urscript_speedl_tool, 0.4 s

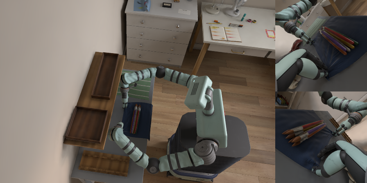R -39 1296 746, 0 100 0, -8 0 -100, 27, tips 13 20 104, 18 59 106, 4 59 105. L -67 1292 543, -3 100 2, -11 2 -99, 0, tips 12 -32 105, 18 -43 106, 3 -41 105. Base. Camera 2111, 3 83 55, 100 -4 0

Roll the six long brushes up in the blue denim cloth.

speedl(in_tool([0.003, 0.001, 0.010, 0.00, 0.00, 0.00]), a=5) # right
rq_move(171) # right
set_thumb([0.000, 0.000, 0.000]) # right
set_index([0.000, -0.002, -0.004]) # right
set_middle([0.000, 0.000, 0.000]) # right
speedl(in_tool([0.000, 0.000, 0.000, 0.00, 0.00, 0.00]), a=5) # left
rq_move(255) # left
set_thumb([0.000, 0.000, 0.000]) # left
set_index([0.000, 0.000, 0.000]) # left
set_middle([0.000, 0.000, 0.000]) # left
set_base([0.000, 0.000, 0.000])
